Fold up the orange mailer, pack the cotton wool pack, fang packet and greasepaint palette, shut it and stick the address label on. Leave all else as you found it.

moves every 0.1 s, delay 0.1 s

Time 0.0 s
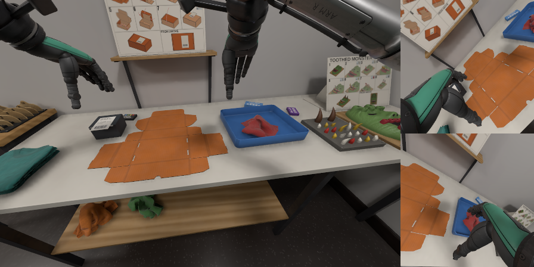C537 R523532342500600501514499599096t515488623i521606624m504606625r487607622l472604602e584522275 L432534335499600500485499401096t515512623i521394624m504394625r487393622l472396602e384537260 E508523

hold
R500496499 L500496499
R500489498e501485495 L500490498e503495502
R500481498501500500500e501473490 L500482498501500500500e503490501
R500474497e500466488 L500475497e505484502
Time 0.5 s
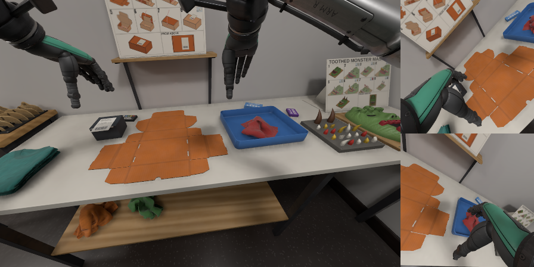C536 R523531343500600501514499599096t515488623i521606624m504606625r487607622l472604602e584519274 L432533336500600500485500401096t515512623i521394624m504394625r487393622l472396602e386538262 E508523

R500474497e498469490 L500474497e507484504
R500473499e496469490 L500474500e507481503
R500477501e497470491 L500476501e505480500
R500480501e497473492 L500479501e504480498
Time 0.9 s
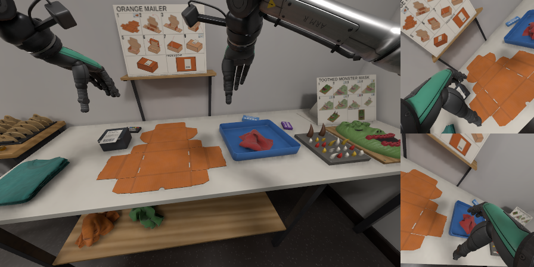C533 R524533349500600502514499599096t515488623i521606624m504606625r487607622l472604602e584518276 L433534342500600501485500401096t515512623i521394624m504394625r487393622l472396602e389543270 E508523

R500480500e497474492 L500480500e504480498
R500479500e497473492 L500479500e504480499
R501480500e497475493 L500479500e504482500
R500483501e497479494 L500483501e504485500
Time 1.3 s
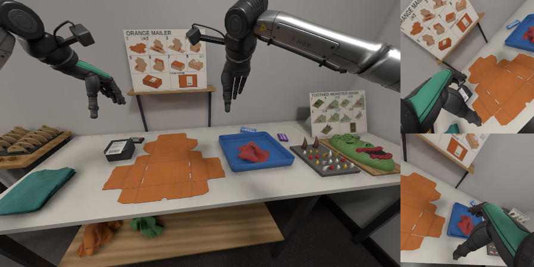C530 R525535354500600501514499599096t515488623i521606624m504606625r487607622l472604602e583518278 L434537348500600500485500401096t515512623i521394624m504394625r487393622l472396602e392546275 E508523

R500484501e497480495 L501484501e505486500
R500484501e498478494 L501484501e505484499
R501488501500500500500e499479494 L501488501499500500500e503485498
R501495501e499487497 L500495501e503494500
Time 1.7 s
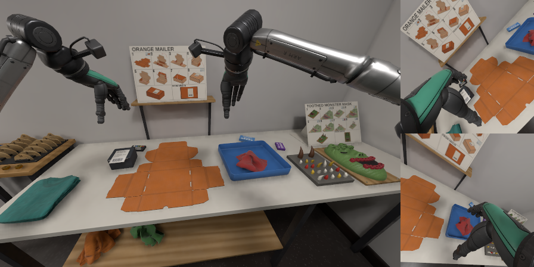C528 R525539359500600501514499599096t515488623i521606624m504606625r487607622l472604602e583519279 L435541352500600500485500401096t515512623i521394624m504394625r487393622l472396602e394550279 E508523

Le503501502
R500501501
hold
hold
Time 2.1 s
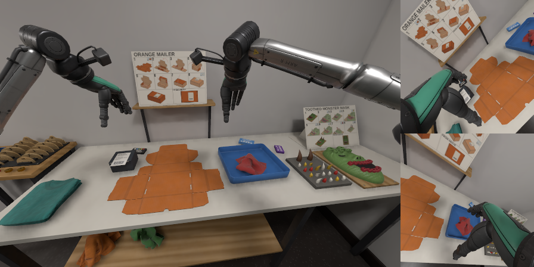C528 R526541359500600501514499599096t515488623i521606624m504606625r487607622l472604602e583519279 L435542353500600499485499401096t515512623i521394624m504394625r487393622l472396602e395551279 E508523

hold
B503503504
B509509512
R498500502499500500500 L498501502 B516517521
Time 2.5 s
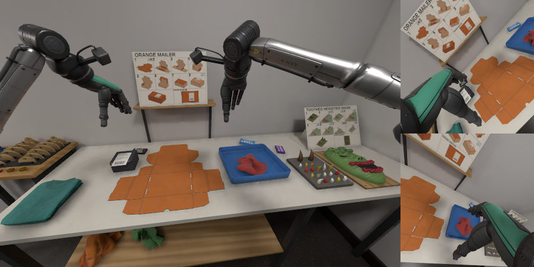C528 R525540360499600502514498599096t515488623i521606624m504606625r487607622l472604602e582520281 L435541353499600500485500401096t515512623i521394624m504394625r487393622l472396602e394551281 E508523

B523524530
B528530538
B531534543
B532535544
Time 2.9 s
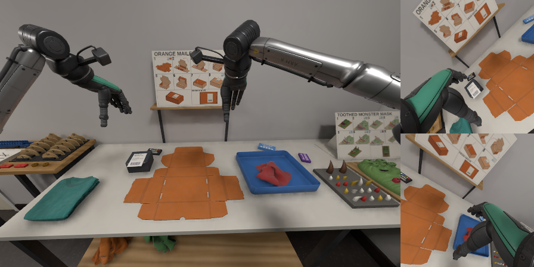C528 R525540359499600500514500599096t515488623i521606624m504606625r487607622l472604602e583519279 L435542353499600499485499401096t515512623i521394624m504394625r487393622l472396602e395551279 E508523

B532534543
B529530539
B524525532
B517518523
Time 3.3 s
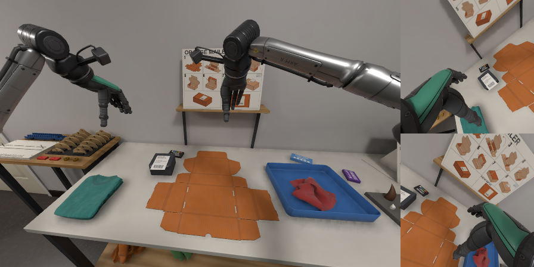C528 R525540359500600500514500599096t515488623i521606624m504606625r487607622l472604602e583519279 L435542353500600499485499401096t515512623i521394624m504394625r487393622l472396602e395551279 E508523

B510510513
hold
hold
hold
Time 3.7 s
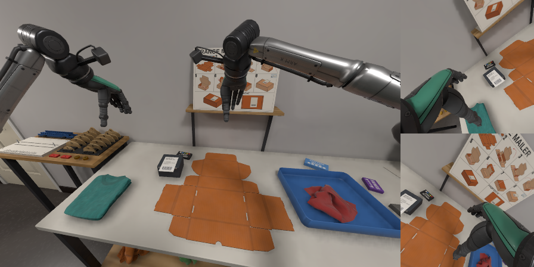C528 R525540359500600500514500599096t515488623i521606624m504606625r487607622l472604602e583519280 L435542353500600499485499401096t515512623i521394624m504394625r487393622l472396602e395551280 E508523

hold
hold
hold
hold
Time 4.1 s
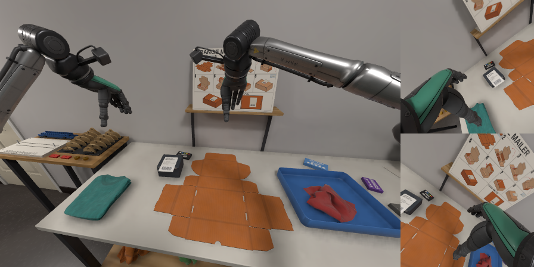C528 R525540359500600500514500599096t515488623i521606624m504606625r487607622l472604602e583519279 L435542353500600499485499401096t515512623i521394624m504394625r487393622l472396602e395551279 E508523

hold
L501499499 E499502
E491517
E478541
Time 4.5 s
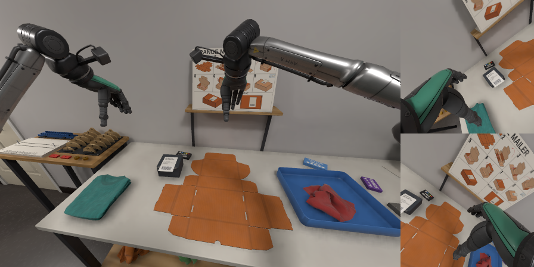C529 R524540360500600501514500599096t515488623i521606624m504606625r487607622l472604602e582519280 L434541352500600500486499401096t515512623i521394624m504394625r487393622l472396602e394550279 E508524

E467560
E467559
E478540
hold
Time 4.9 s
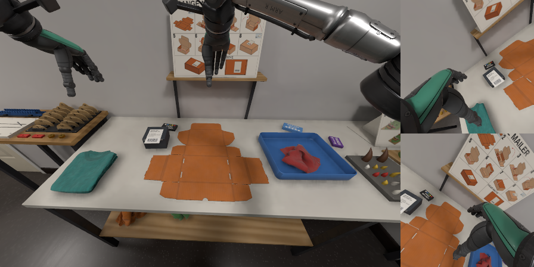C542 R507534362500600500501500600096t515488623i521606624m504606625r487607622l472604602e574513291 L418535344500600499498499400096t515512623i521394624m504394625r487393622l472396602e388545266 E501537

hold
hold
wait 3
R500500500
R497502499499500502500
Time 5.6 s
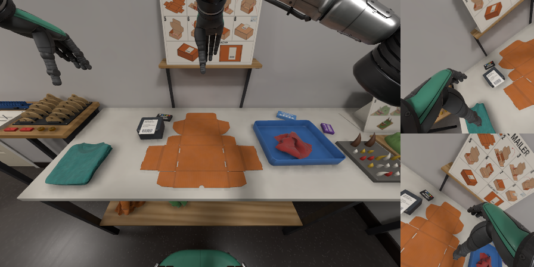C543 R505533363499600500500500600096t515488623i521606624m504606625r487607622l472604602e574513292 L417535343500600499499499400096t515512623i521394624m504394625r487393622l472396602e388544265 E500538

R492506498498500505500
R486511496496499509500e501506502
R479515494494499514500e503508502
R472519491491500519500e502510503
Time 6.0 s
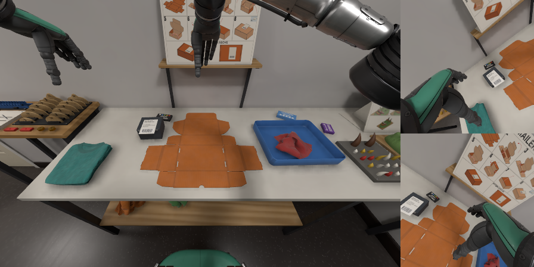C543 R499538361487599494498505600096t515488623i521606624m504606625r487607622l472604602e574515293 L417535343500600499499499400096t515512623i521394624m504394625r487393622l472396602e388544265 E500538

R465521488488502524500e504516503
R461521484484504529500e503519505
R457518481479505533500e504521504
R455514478475508536500e507524502
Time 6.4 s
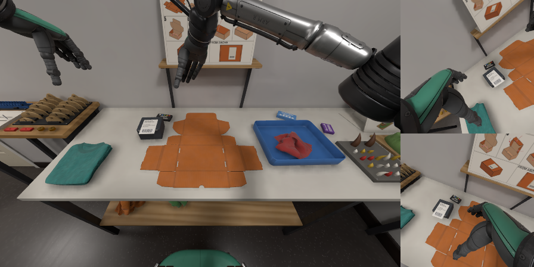C543 R481546354448582474496528596096t515488623i521606624m504606625r487607622l472604602e575522295 L417535343500600499499499400096t515512623i521394624m504394625r487393622l472396602e388544265 E500538

R456508478470511539500e507527502
R460500481464515542500e508529501
R466494487458518543500e508532500
R474490495452521543500e507534499
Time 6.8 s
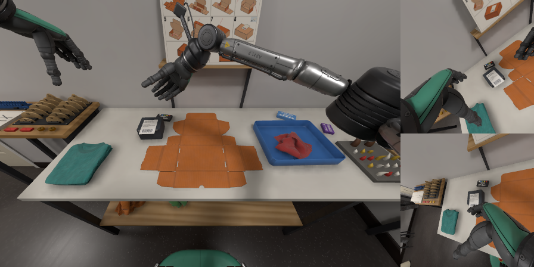C543 R462544345409520463485567572096t515488623i521606624m504606625r487607622l472604602e578534295 L417535343500600499499499400096t515512623i521394624m504394625r487393622l472396602e388544265 E500538

R485491507445523543500e508536496
R498496519440525542500e508536494
R510508530435527541500e508537492
R521525538431529540500e508538490
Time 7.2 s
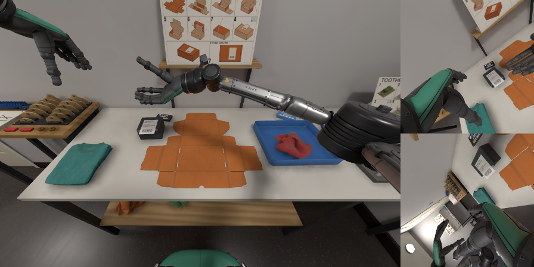C543 R460540354416448515449585512096t515488623i521606624m504606625r487607622l472604602e581549293 L417535343500600499499499400096t515512623i521394624m504394625r487393622l472396602e388544265 E500538

R529543541430530538500
R530547536438529534500
R522531527453527526500e497521494
R512511519467524517500e490511499
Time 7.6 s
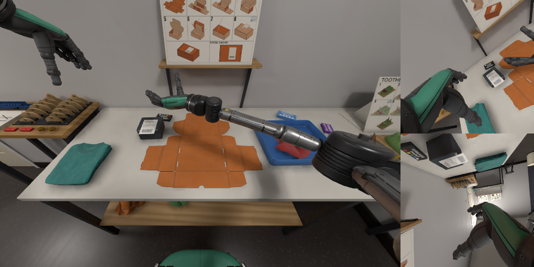C543 R473557373464463586412543481096t515488623i521606624m504606625r487607622l472604602e582562289 L417535343500600499499499400096t515512623i521394624m504394625r487393622l472396602e388544265 E500538

R504506511473520509500e485506502
R502511505473516504500e485505502
R509521504468516503500e486506501
R525534507461519504500e489509499
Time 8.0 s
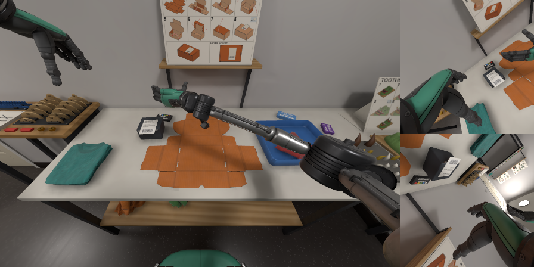C543 R477564377491502600404528491096t515488623i521606624m504606625r487607622l472604602e576564290 L417535343500600499499499400096t515512623i521394624m504394625r487393622l472396602e388544265 E500538

R537543505456520506500e493512497
R539547497454519508500e495513495
R534544486455516508500e496512495
R527539477458512507500e496511495
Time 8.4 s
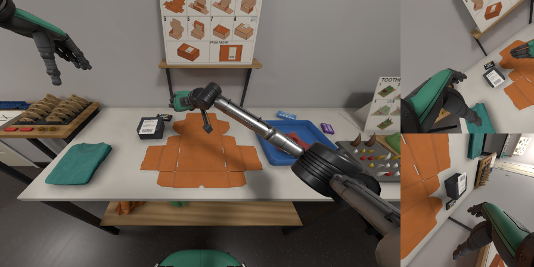C543 R493586375512564576401515502096t515488623i521606624m504606625r487607622l472604602e574570288 L417535343500600499499499400096t515512623i521394624m504394625r487393622l472396602e388544265 E500538

R521532470461508506500e496511495
R516523468464505506500e496509495
R513516468468502506500e497508496
R511511470473500505500e497507496
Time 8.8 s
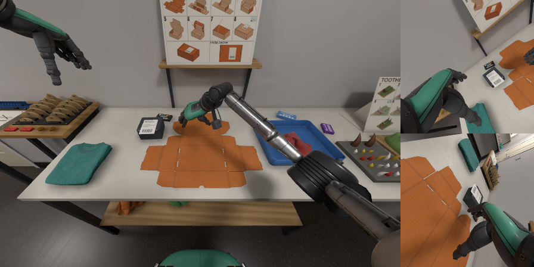C543 R500598360508594532400507503096t515488623i521606624m504606625r487607622l472604602e573574286 L417535343500600499499499400096t515512623i521394624m504394625r487393622l472396602e388544265 E500538

R508506474477500505500e498506497
R506502479482499504500e498504498
R505502483486499503500e498504498
R503500488490499502500
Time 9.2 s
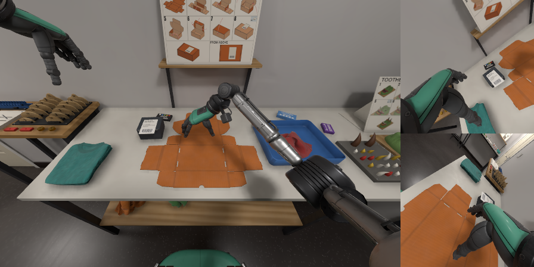C543 R503601349501600505400501501096t515488623i521606624m504606625r487607622l472604602e572576284 L417535343500600499499499400096t515512623i521394624m504394625r487393622l472396602e388544265 E500538

R502499494495499501500
hold
hold
hold
Lm500502500
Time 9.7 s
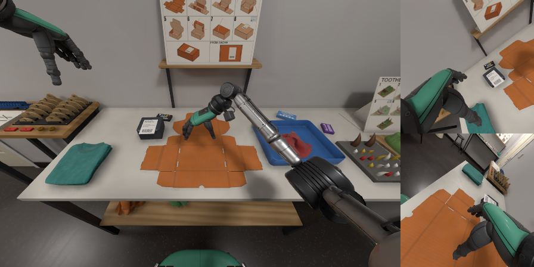C543 R504600347500600500400500500096t515488623i521606624m504606625r487607622l472604602e572577284 L417535343500600499499499400096t515512623i521394624m504394625r487393622l472396602e388544265 E500538

Li498500500m500519499r500511501l500502501
Li496500500m500544485r500542494l502524507
Li495500500m501555462r502563467l506554496
Lm502541456r503551448l507561468
Li498500500m502518469l504537454
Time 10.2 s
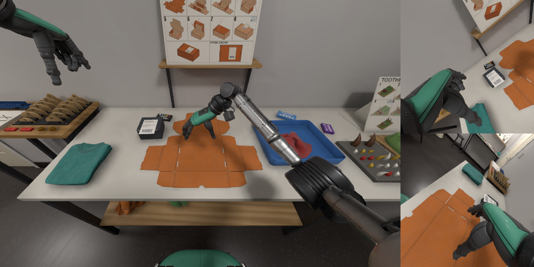C543 R504600347500600500400500500096t515488623i521606624m504606625r487607622l472604602e572577284 L417535343500600499499499400076t515512623i517395624m505447599r488450603l476437606e388544265 E500538

Lm501504487l502511463
Lm500501494l501500487
Li500501500m500500495r500499495l500500495
R500510498t500503501i500498501m500499500r500497500l500498501 L504507500500505500500t500494501i500506501m500500497l500500497
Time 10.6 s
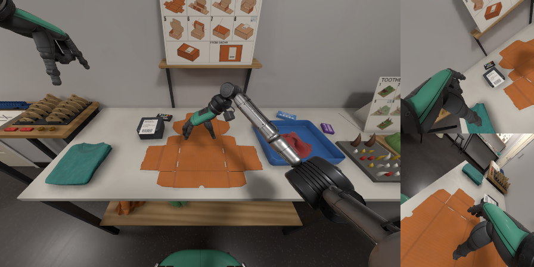C543 R504600347500600500400500500096t515488623i521606624m504606625r487607622l472604602e572576284 L417535343500600499499499400072t515512623i515395624m506457577r490461570l479461563e388544265 E500538

R500526497t500513503i500493502m500496500 L510519501501512499500t500489501i500511501
R500541496499501500500t500504501i500498501m500499500r500498500 L516530502502518498500t500488501i500514498
R500548496t500498500m500499500 L519536502502521498500t500489499i500514492
R499547497500500501500 L520539502502523498500t500489494i500514485
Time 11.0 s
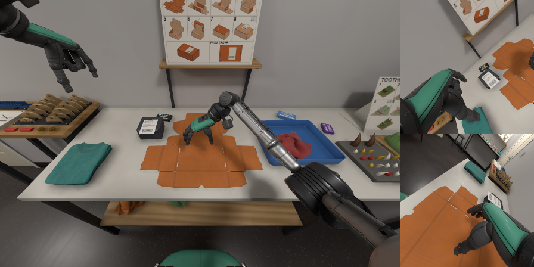C543 R504613346500600499400501500093t515495625i521602625m504604625r488604622l472602603e572582280 L422544344501600501480501402052t515501624i516410624m506456575r490460566l479461559e386550260 E500538

R500542498 L521540502502524498500t500487485i501512485
R500534498 L521540502502525498500t501489484i501510491
R500524499 L521541502502525497500t500491488i500503497
R499514495 L521541502502524497500t500496495i500503500
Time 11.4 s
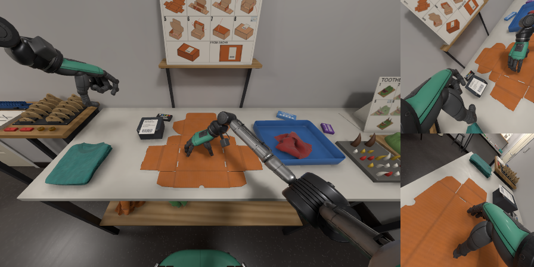C543 R503630345500600499400500500096t515490624i521603625m504604625r488604622l472602603e570586277 L431562344504600503446505416029t516485610i516425608m506456575r490460566l479461559e387558257 E500538

R498507487 L520541502502524498500t500497498
R496506478 L520541503502524498500i500501499
R495506472 L521541504502524498500t501495499i501505498m500500498r500500498l500500499
R495506469m503499501 L521541503502525498500t500498500i500501500m500500499r499500500l500499500
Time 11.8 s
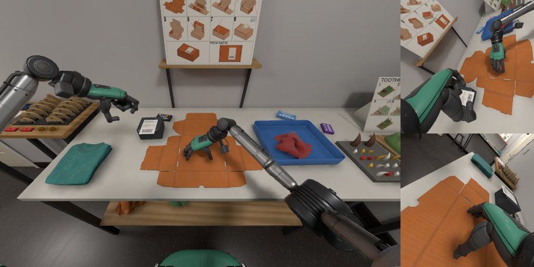C543 R502631340498600501400498501096t514489623i521603625m502605624r488604622l472602603e574590272 L440579345509600503420509440024t516481606i517427607m506456574r490460566l479461559e391566259 E500538

R496506469 L521540502502525498500t500498500i500503500r500500499
R496505473t502502501m503498502 L520539502502524498500t500500501i500498501m500500501r500500501l500500501
R497505477t503502501m503497502 L519537503502522498500
R499496484m504497502 L517532503502520498500
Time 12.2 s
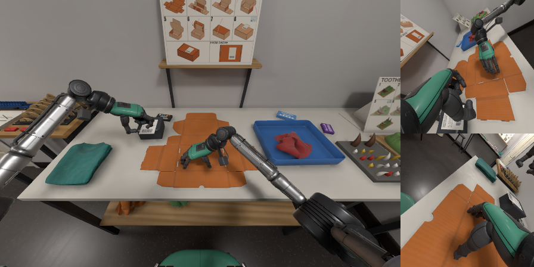C543 R500631329498600501400498501096t514489623i521603625m503606625r488604622l472602603e578593267 L449597346513599502405513473021t516478607i517429607m506456574r490460566l478461560e400573265 E500538

R502482492t503502501 L515528502502517499500
R514470504 L511522501501513499500
R531467513t499500500m499500499 L508516501501510499500
R545472519m498501499 L506509501501506500500
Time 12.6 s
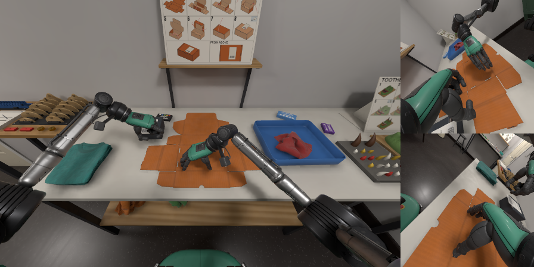C543 R504623327499600500400499500096t517491624i521603625m506603626r488604622l472602603e582590268 L455608347516599500401516496021t516479607i517428608m506456574r490460566l478461560e407575270 E500538

R552476523m498501499 L503503500
R554479523
R554480523 L499500500500500500500
R548482521
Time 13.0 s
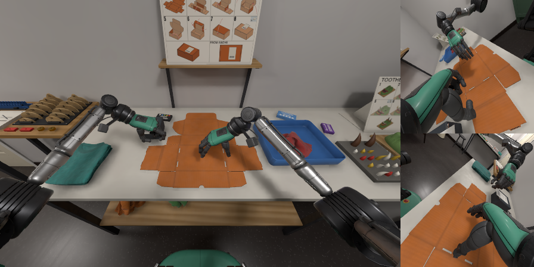C543 R526613337499600500400499500096t515491624i521603625m504604625r488604622l472602603e591584270 L456610347516599500401516500021t516479607i517428608m506456574r490460566l478461560e407575270 E500538

R540485517
R527490511
R511496505
R502499501
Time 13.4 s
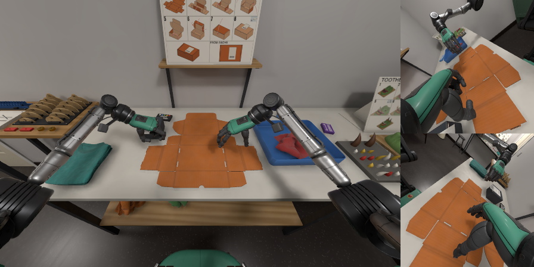C543 R541607343499600500400499500096t515491624i521603625m504604625r488604622l472602603e594580272 L456610347516599500401516500021t516479607i517428608m506456574r490460566l478461560e407575270 E500538

hold
hold
Rt500499500m500498500
Ri498501500m500481498r500491501l500498501
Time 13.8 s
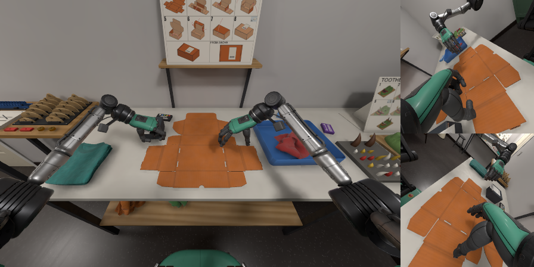C543 R541607343499600500400499500096t515490624i521603625m504603625r488604622l472602603e594580272 L456610347516599500401516500021t516479607i517428608m506456574r490460566l478461560e407575270 E500538

Rt500498499i496502499m500457485r500459493l502477506
Ri495502499m501447461r502441470l506448496
Rm502462458r502452450l507440468
Rt500499500i498502499m502484470r503478453l505463452
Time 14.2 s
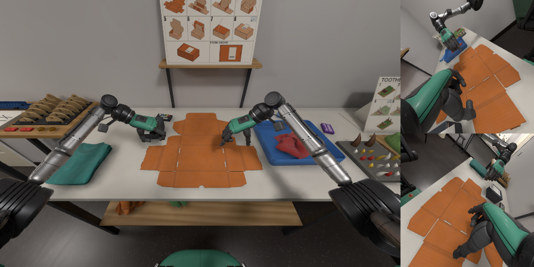C543 R541607343500600500400500500073t515489623i516605624m505547590r489545593l477550598e594580272 L456610347516599500401516500021t516479607i517428608m506456574r490460566l478461560e407575270 E500538

Rt500499500m501496488l502489463
Rm500498493l500500486
Rm500500495l501500498
R501501497t500505501i500495501l500501498 L501501496
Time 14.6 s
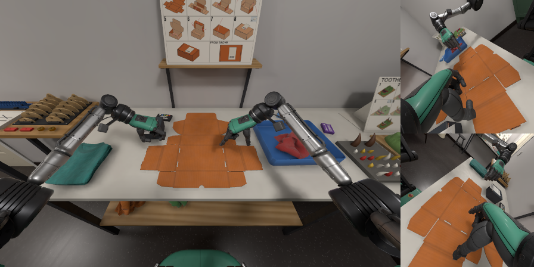C543 R541607343500600500400500500071t515488623i515604624m506543576r490540567l479538562e594580272 L456610347516599500401516500021t516479607i517428608m506456574r490460566l478461560e407575270 E500538

R504504492500500501500t500510501i500490501 L502503490
R507507487500500503500t500512501i500488500 L502506485
R509508484500500504500t500511500 L503507481
R510509482500500503500t500511494i500492491 L503508479e488504483
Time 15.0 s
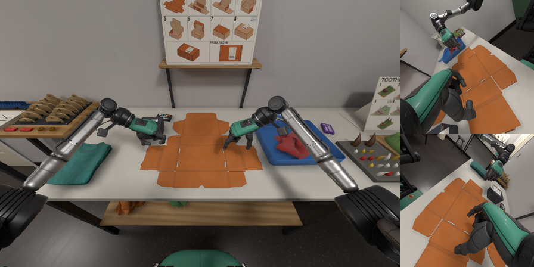C543 R543610339496600500400496500052t515500624i516590625m506544574r490540566l478539560e598582267 L457612341516599500401516500021t516479607i517428608m506456574r490460566l478461560e404578265 E500538

R510510481500500504500t500512487i500488483 L504509477e487503481
R511511480500500504500t501511484i501489484 L504510476
R511512480500500504500t501509487i501490490 L504511476
R511513480499499504500i500497497 L504512476
